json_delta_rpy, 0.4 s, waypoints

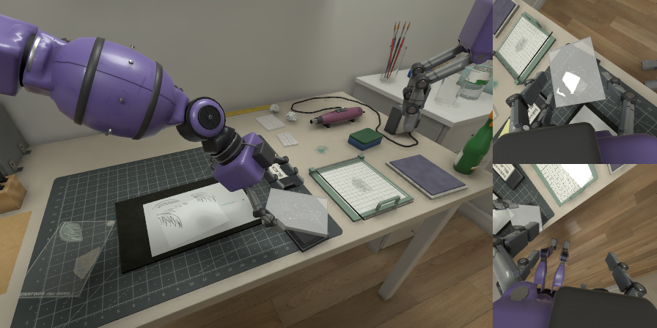R 640 -127 282, 0 0 -100, 0 -100 0, 128. L 595 108 73, 20 -61 -77, -98 -13 -16, 101. Camera 219 33 470, 73 31 -61, 39 -92 0

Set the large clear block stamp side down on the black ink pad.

{"right": {"position": {"x": -0.2, "y": 0.3, "z": 0.1}}, "left": {"position": {"x": -5.2, "y": -18.4, "z": -23.7}, "rotation": {"roll": -0.2, "pitch": -0.2, "yaw": -1.1}, "grip": 0.72}}
